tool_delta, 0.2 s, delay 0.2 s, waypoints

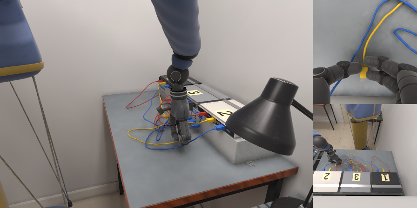R 91 431 712, 7 100 -2, -22 4 98, 4, tips 0 -17 159, 15 7 161, -15 13 160. Camera 464, 0 36 93, 100 1 0

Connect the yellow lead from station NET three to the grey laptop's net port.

R502508409500500500496t500524483i500480485m500478487
